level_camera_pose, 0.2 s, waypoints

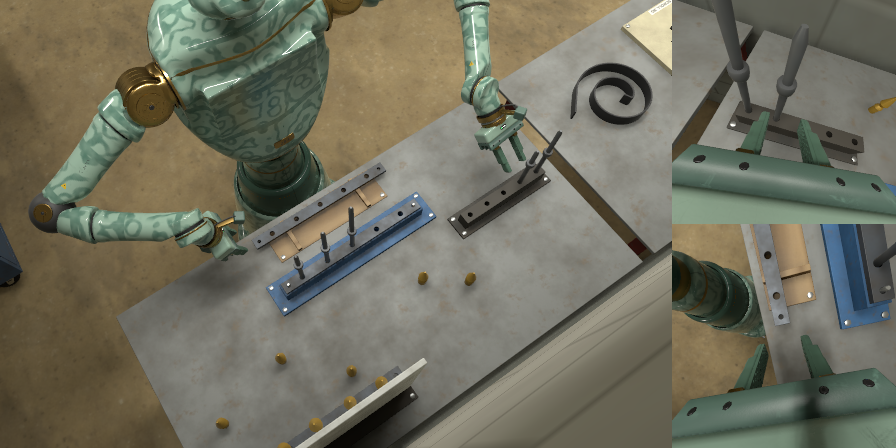R -302 1304 483, 29 94 19, 55 0 -84, 47. L 398 1288 682, 48 65 -59, -78 0 -63, 40. Base. Camera 1394, -4 93 37, 100 4 0
R425826371529594519555500416047 L599822420548565441422500437040 B500500500

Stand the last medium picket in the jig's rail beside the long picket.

L608822427549565442423500436040
